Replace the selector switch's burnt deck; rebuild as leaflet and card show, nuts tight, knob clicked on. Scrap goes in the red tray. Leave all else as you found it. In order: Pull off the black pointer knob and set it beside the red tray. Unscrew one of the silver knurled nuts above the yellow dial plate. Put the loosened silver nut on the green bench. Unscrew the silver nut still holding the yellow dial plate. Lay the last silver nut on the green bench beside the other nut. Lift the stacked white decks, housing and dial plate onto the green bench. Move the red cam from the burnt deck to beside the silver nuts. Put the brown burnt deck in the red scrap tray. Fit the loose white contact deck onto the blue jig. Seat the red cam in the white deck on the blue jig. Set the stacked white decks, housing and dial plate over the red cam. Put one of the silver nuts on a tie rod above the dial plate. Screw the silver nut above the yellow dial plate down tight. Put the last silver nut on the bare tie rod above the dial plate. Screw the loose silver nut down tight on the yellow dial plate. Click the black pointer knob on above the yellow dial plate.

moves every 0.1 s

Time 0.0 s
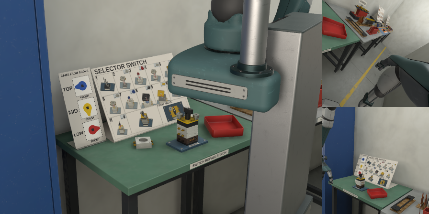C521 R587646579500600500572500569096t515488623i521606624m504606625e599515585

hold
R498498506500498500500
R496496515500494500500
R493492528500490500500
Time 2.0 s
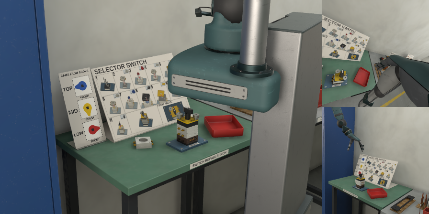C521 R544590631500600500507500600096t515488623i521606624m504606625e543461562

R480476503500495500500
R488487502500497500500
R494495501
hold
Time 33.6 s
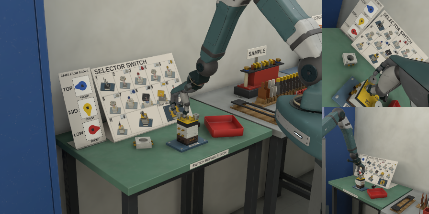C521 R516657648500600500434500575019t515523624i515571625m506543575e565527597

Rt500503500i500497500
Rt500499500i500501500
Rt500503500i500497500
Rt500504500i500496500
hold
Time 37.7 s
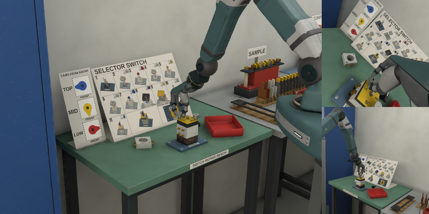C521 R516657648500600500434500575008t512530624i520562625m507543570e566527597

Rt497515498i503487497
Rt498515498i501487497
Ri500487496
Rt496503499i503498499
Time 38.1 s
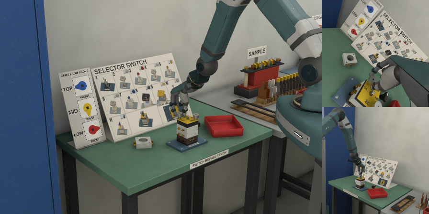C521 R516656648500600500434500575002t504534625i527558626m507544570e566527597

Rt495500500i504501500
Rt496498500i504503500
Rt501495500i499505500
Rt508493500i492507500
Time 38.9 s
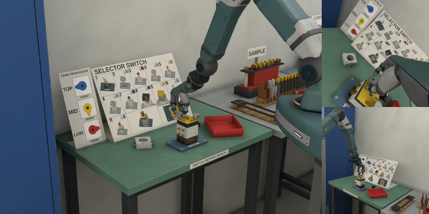C521 R516657648500600500434500575014t516526624i515567625m507544570e565527597

Rt501513498i501487498
Rt498512498i502488498
Ri502489497
Rt497511497i502489497
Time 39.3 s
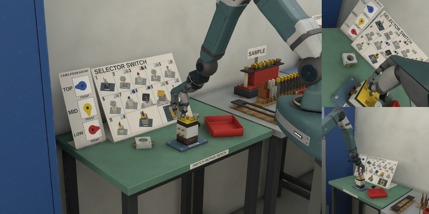C521 R516657648500600500434500575009t515530624i516563626m507544570e566527597

Ri503489497
Rt496513497i505488497
Rt496514497i505487496
Rt496515497i504487496
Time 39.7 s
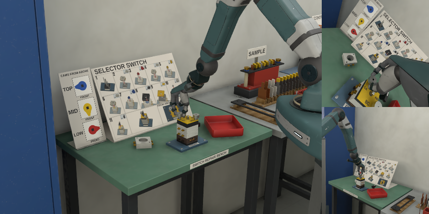C521 R516657648500600500434500575007t510531624i521562626m507544570e566527597

Ri502486496
Rt500515498
Rt497504500i502497500
Rt496501500i503501500
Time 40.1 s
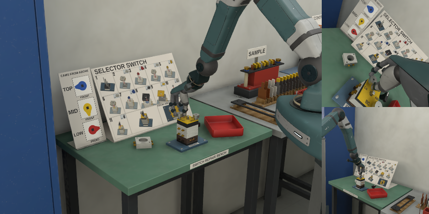C521 R516656648500600500434500575002t502534624i527558625m507544570e565527597

Rt496499500i504502500
Rt499497500i502504500
Rt505494500i495507500
Rt512492500i488508500
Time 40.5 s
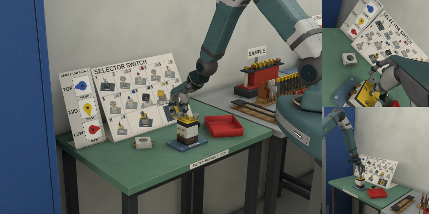C521 R516657648500600500434500575007t501531624i529563625m507544570e565527597

Rt515494500i485505500
Rt512498500i491501500
Rt506505499i496494499
Rt502511498i501488498
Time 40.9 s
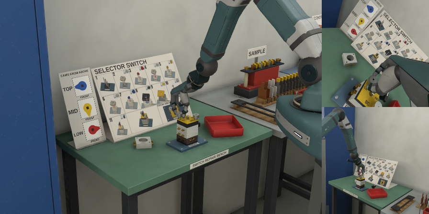C521 R516657648500600500434500575012t516527624i515566625m507544570e565527597

Rt501513497i502487497
Rt498511497i502488497
Rt497511497
Ri503488497
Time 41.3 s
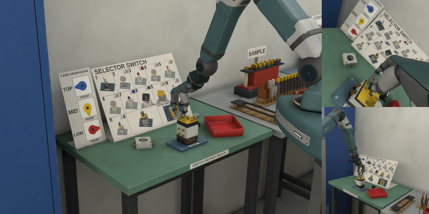C521 R516657648500600500434500575009t515529624i516564625m507544570e565527597

Rt497512497
Rt497513497i504487496
Rt497514497i503487496
Rt499514498i503487497
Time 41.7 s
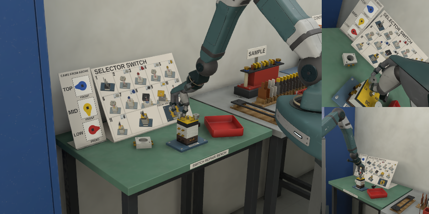C521 R516657648500600500434500575007t508531624i521562625m507544570e565527597

Rt501514498i502487497
Rt502513498
Rt498500500i502500499
Rt497497500i503504499
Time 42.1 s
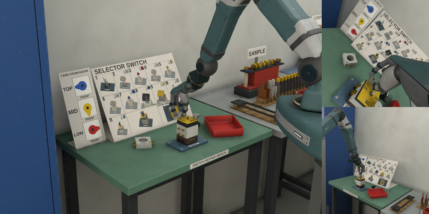C521 R516657648500600500434500575003t503534624i526559626m507544570e565527597

Rt498496500i502504500
Rt503495500i498505500
Rt509494500i492505500
Rt513495500i488505500
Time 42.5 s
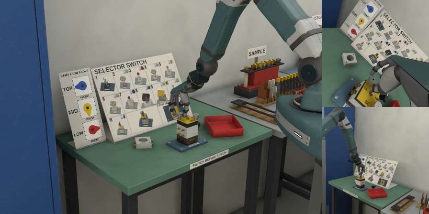C521 R516657648500600500434500575011t506529624i524565625m507544570e565527597

Rt511498500i490502500
Rt506503500i495497500
Rt503509499i500490499
Rt501513498i502487498
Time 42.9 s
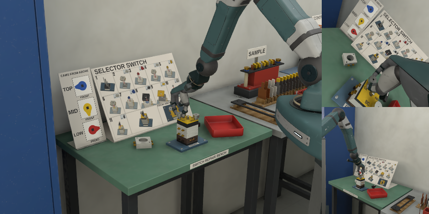C521 R516657648500600500434500575010t516529624i515565625m507544570e565527597

Rt498511497i502488497
hold
hold
hold
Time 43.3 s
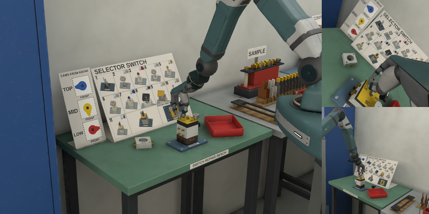C521 R516657648500600500434500575008t514530624i516563625m507544570e565527597

Rt500510498
Ri502489497
Rt499511498
Ri502489497
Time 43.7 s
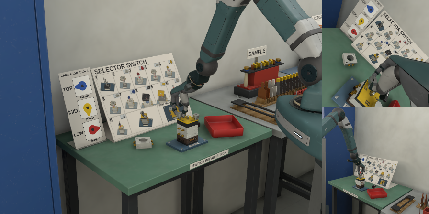C521 R516657648500600500434500575008t512530624i517563625m507544570e565527597

Rt500511497
Rt503510497i501491497
Rt503504499i501497499
Rt501497500i501503500
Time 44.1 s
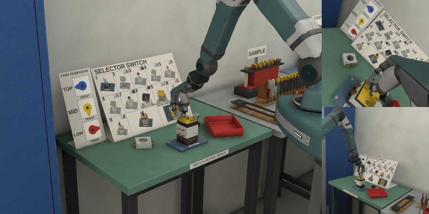C521 R516657648500600500434500575008t513530624i517563625m507544570e565527597

Rt500495500i501505500
Rt500496500i499504500
Rt501497500
Rt502499500i498501500
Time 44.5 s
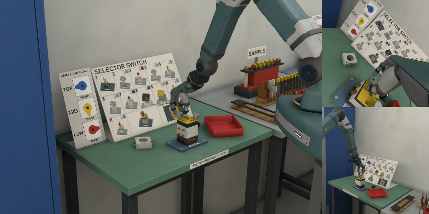C521 R516657648500600500434500575016t514525624i516568625m507544570e565527597

Rt502500500i498500500
Rt500501500i499500500
Rt501500500i499500500m499500503
Rm499499503
Rt501505500i500495500m500500503
Ri500495500
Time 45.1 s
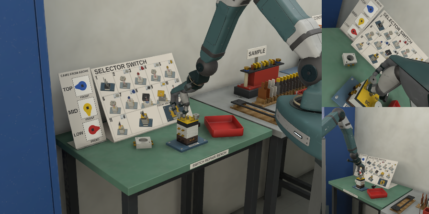C521 R516657648500600500434500575014t515526624i515567626m506543573e565527597

Ri500494500
Rt500499500i500499500
Rt500504499i500495499
Rt500508498i501492497m500500497
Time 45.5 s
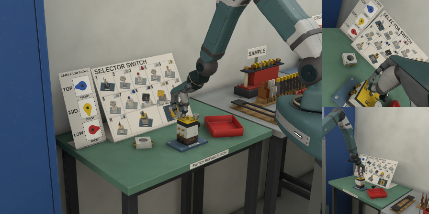C521 R516657648500600500434500575010t515528624i515564626m507543574e565527597

Rt500509497i501491497
R500498500t501510498i502491498m500500497
R500495500m500500497
R500494500500500499500i501491498m500500497
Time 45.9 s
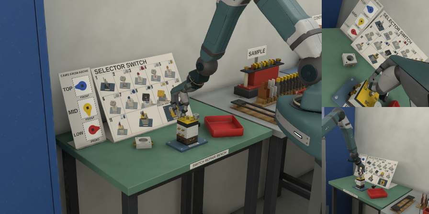C521 R516656648500600500434500575009t515530624i516563626m507544570e566526597

R500494500m500500497
R500494501
R500496500500500500500m500500497
hold
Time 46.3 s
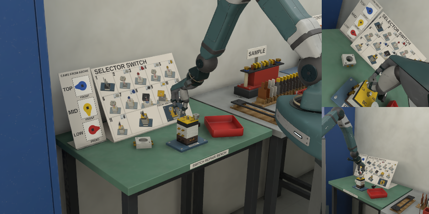C521 R516654648500600500434500575009t515530624i515563626m507544567e567525596

Rm500500497
hold
hold
R496498494500498500500m500501499
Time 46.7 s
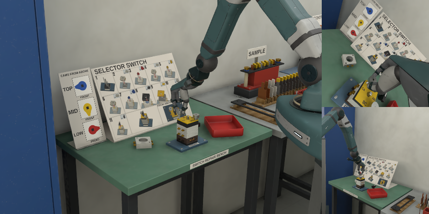C521 R515654648500600500434500575009t515530624i515563626m507544564e567525596

R491498487500496500500
R484505477500494500500
R478514468500492500500
R475519462500490500500
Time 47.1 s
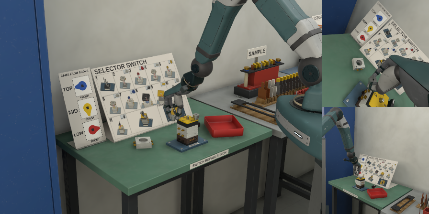C521 R508657638500600500427500568009t515530624i515563626m507545563e563526593

R473521459500490500500
R472522458499490500500
R472522459500490500500
R473523459500489500500
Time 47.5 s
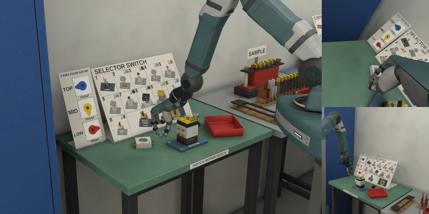C521 R496666621501600500417501556009t515530624i515563626m507545563e552532589

R473524459500490500500
R476525464500491501500
R480527470500493501500
R488524481500496500500
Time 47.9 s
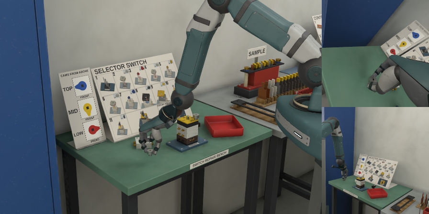C521 R487678607501600500411501545009t515530624i515563626m507545563e542541585

R495519491500498500500
R499514497
R499511499t500507498i501492498
Rt500503499i501497499
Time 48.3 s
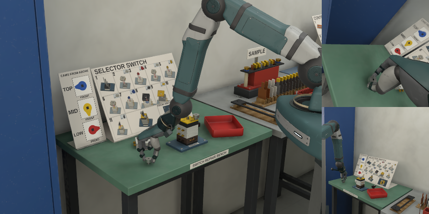C521 R486683606501600500410501544009t515530624i515563626m507545563e538547585

R500502500t500499500i500501500
Rt500497500i500503500
Rt500495500i499505500
Rt500491500i500510500m500499504
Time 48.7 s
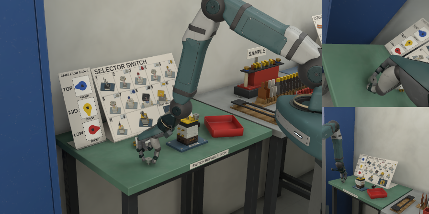C521 R486684606501600500410500544016t515525624i515568626m507545563e538547585

Rt500494500i500507500m500499507
Rm499499507
Rm499500506
Rm500500504
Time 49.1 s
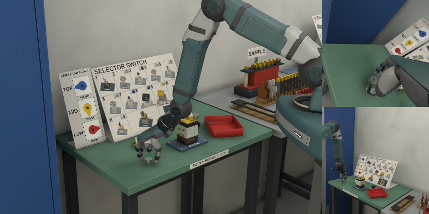C521 R486684606501600500410500544023t515521624i515574626m506543572e538547585

hold
Ri500499500m500500502
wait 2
R500489500t500499500i500501500
R502478502500501500500
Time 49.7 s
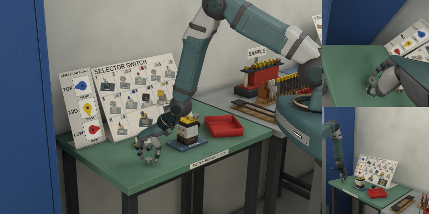C521 R486681606500600500410500544023t515520624i515574626m506543574e539546585

R513472511500504500500
R525471522500507500500
R533472530500509500500
R537474534500511500500
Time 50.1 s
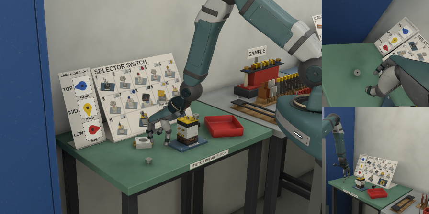C521 R498669616500600500416500554024t515520624i515574626m506543574e548535587

R538475535500511500500
R539475536500512499500
R540476537500512499500
R540476537500512499500
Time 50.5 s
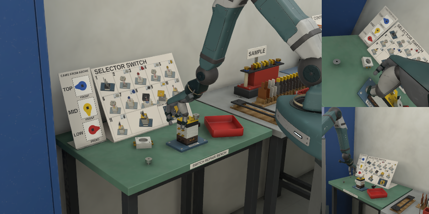C521 R514658630500600500426500568024t515520624i515574626m506543574e561525590

R539476536500512500500
R539479535500512500500
R535491532500510499500
R528504526500508499500
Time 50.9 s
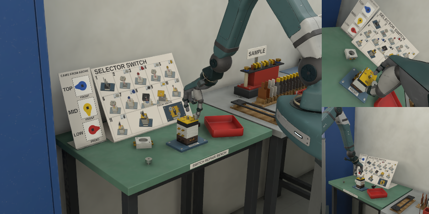C521 R529652643500600499438501579024t515520624i515574626m506543574e572519592

R516513516500505500500
R507515507
R503510501
R501504500
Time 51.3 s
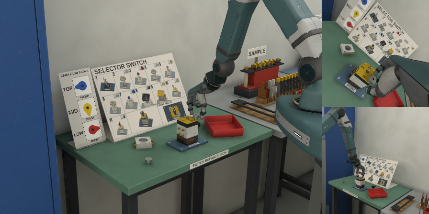C521 R532657646500600500441501581024t515520624i515574626m506543574e572523597

hold
hold
R500500491500498500500
R501501482500497500500
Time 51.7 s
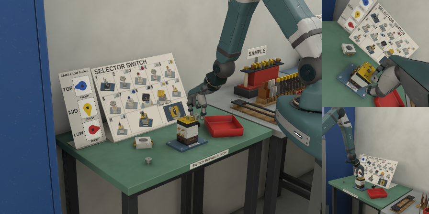C521 R532657643500600500440500580024t515520624i515575626m506543574e572523597

R503501480
R505501484500498500500
R509501488500499500500i500494499
R512500492500501500500i500492499
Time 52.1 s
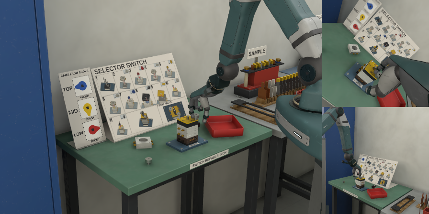C521 R533657637500600501438500578026t515520624i516578626m506543574e572521595

R515500499499503500500i499492499
R516500506499504500500i499493499
R513500513500505500500
R508500517500504500500i498502500
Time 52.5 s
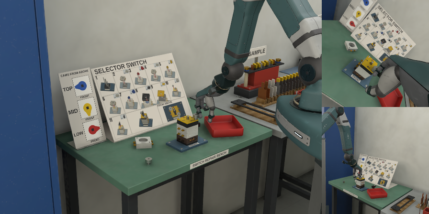C521 R539657639500600500442500581021t515519624i516567624m506543574e574521595

R501501518500503500500i498505501
R496501517i498507501
R492501512i499509501
R489500505500499500500i499508501
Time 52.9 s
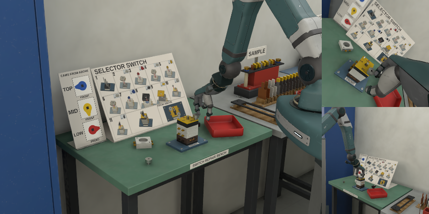C521 R537657645500600500443500582024t515520624i514574625m506543574e574522598

R489499498500497500500i500504500
R489500493500496500500i501500500
R490500490500497500500
R493500488500497500500i501496500
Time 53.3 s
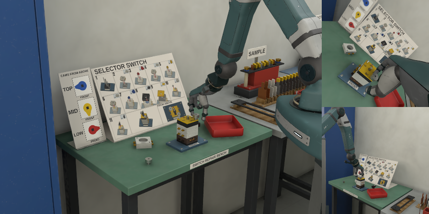C521 R532657643500600500440500580026t515519624i514579625m506543574e572522596

R498500485i501495500
R503500484i501493500
R508500488i501492500
R512500493i501491499
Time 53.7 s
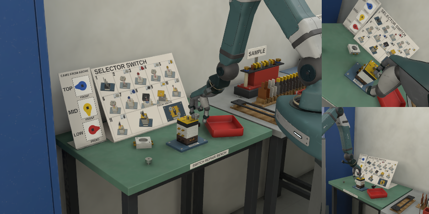C521 R533657637500600500438500579025t515519624i516575626m506543574e572521595

R515500500500502500500i500493499
R515500506500504500500
R512500512499505500500
R508500516499504500500i498502500
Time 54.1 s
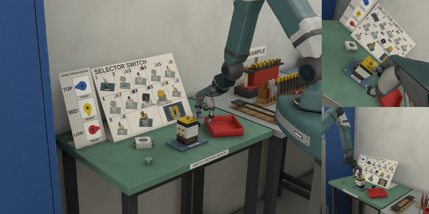C521 R539657639500600500442500582020t515519624i516566624m506543574e574521595

R502500518500503500500i498505501
R496500517i498508501
R492500512500500500500i499510501
R490500505500499500500i499509501
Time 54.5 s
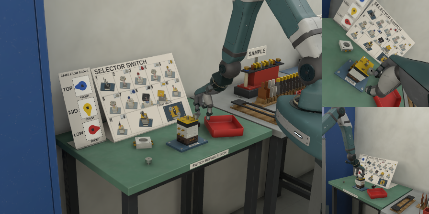C521 R537657645500600500443500582024t515520624i514574625m506543574e574522597

R488500498500497500500i500506500
R488500493500496500500i500501500
R490500490500497500500i501498500
R494500488500497500500i501496500
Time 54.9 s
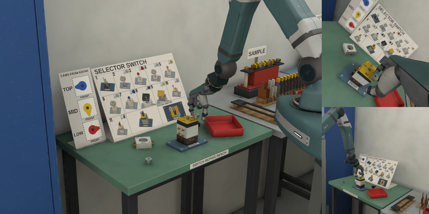C521 R532657642500600500440500580027t515519624i514579625m506543574e572522596

R499500486i501495500
R503500485500498500500i501493500
R508500487500500500500i501491500
R512500492i501490499
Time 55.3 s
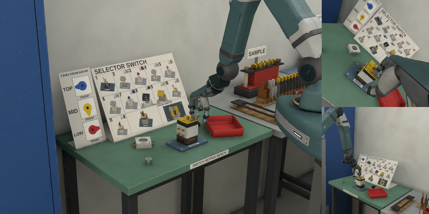C521 R534657637500600500438500578025t515519624i516575626m506543574e572521594

R514499500500503500500i500492499
R515499506500504500500
R512500512500505500500i499500500
R508500516500504500500
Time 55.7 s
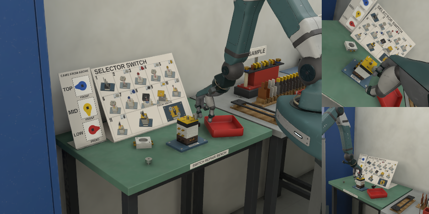C521 R539657640500600500442500582021t515519624i516567625m506543574e574520595

R501500518500503500500i498505500
R495500517i498507501
R492500511500500500500i498509501
R490500504500498500500i499509501
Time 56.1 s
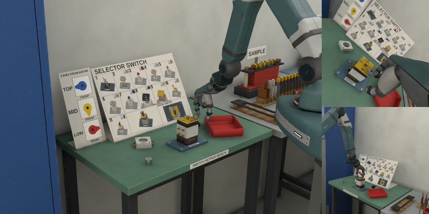C521 R537657645500600500443500582024t515520624i514574625m506543574e574522597

R489500497500497500500i500505500
R489500493500497500500i501501500
R490500490500497500500i501498500
R493500488500497500500i501496500
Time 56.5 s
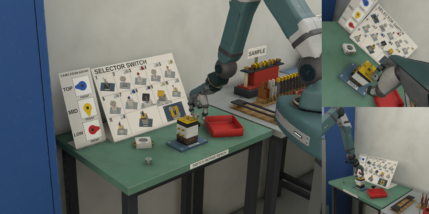C521 R532657643500600500440500580027t515519624i514579625m506543574e572522596

R498500485500497500500i501494500
R503500484i501493500
R508500488i501491499
R512500493499501500500i500491499
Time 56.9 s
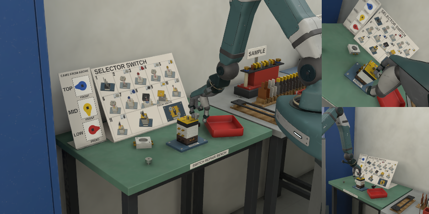C521 R534657637500600501438500578025t515519624i516575625m506543574e572521594

R514500499499503500500i500493499
R515500506500504500500
R513500512500504500500
R508500516500504500500i499502500
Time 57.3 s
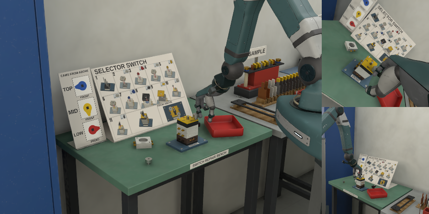C521 R539656639500600500442500581021t515519624i516567624m506543574e574520595

R502500518500503500500i498505501
R496500517i498507501
R492500512500500500500i498509502
R489500505500499500500i499509501
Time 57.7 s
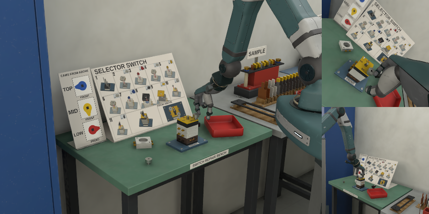C521 R537656645500600500443500582023t515519624i514573626m506543574e574521597

R488500498500498500500i500507501
R489500495500497500500
R490500500i501501500
R492500506i501498499
